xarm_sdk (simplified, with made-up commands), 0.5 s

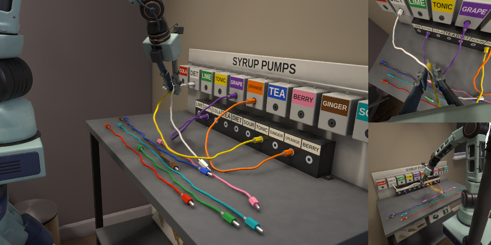R 518 54 1052, 40 29 -87, 57 -82 -1, 15. Base. Camera 47 -869 1221, 47 84 -27, 88 -48 2
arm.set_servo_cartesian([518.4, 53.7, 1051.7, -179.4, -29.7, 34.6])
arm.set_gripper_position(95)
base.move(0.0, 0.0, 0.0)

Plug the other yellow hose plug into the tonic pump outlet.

arm.set_servo_cartesian([602.4, 78.6, 1074.2, -179.7, -30.0, 14.1])
arm.set_gripper_position(0)
base.move(0.2, 0.0, 0.0)
